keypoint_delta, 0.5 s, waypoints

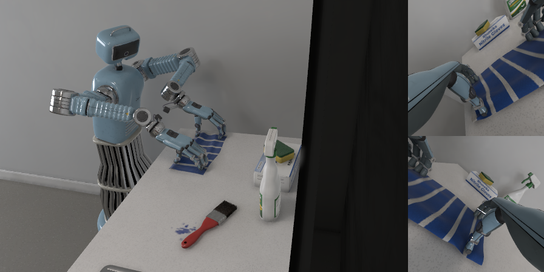R -116 741 1132, 0 100 0, 94 0 -34, 95, tips 16 33 126, 25 144 127, 6 144 128, -11 145 122, -27 148 106. L -41 739 1338, 0 100 0, -95 0 33, 89, tips 16 -38 130, 25 -142 128, 7 -143 128, -11 -140 123, -28 -147 107. Camera 758, -4 49 87, 100 8 0

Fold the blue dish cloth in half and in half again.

R501501499503500500494500502t500501500i500500500m501500499r500500500l500500500 L491505503484500506519500493t500517495i500492500m500492499r500490499l501494498
